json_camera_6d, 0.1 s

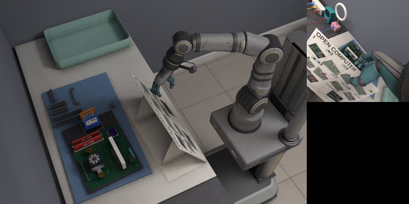R 45 -46 1325, 17 50 85, -86 49 -12, 40, tips 13 13 104, 20 66 105, 6 66 105. Base. Camera 1398, -2 -58 -81
{"arm": {"position": [0.045, -0.046, 1.325], "rotation": [0.474, 0.710, -0.521, -0.863, 0.491, -0.117], "gripper": 0.040, "thumb": [0.013, 0.013, 0.104], "index": [0.020, 0.066, 0.105], "middle": [0.006, 0.066, 0.105]}, "base": [0.000, 0.000, 0.000]}

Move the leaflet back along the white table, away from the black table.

{"done": true}
